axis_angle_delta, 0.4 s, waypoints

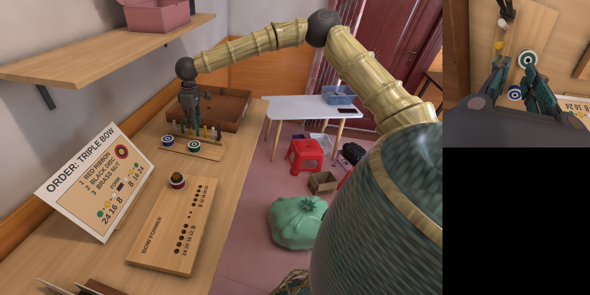R 816 -8 130, 0 0 -100, -48 88 0, 30. Base. Camera 125 431 646, 59 -51 -63, -66 -75 -2

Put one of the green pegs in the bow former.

position: 3.0 -3.7 -0.5; rotation: 0.02 0.01 1.00 1.0
base: 0.0 0.0 0.0
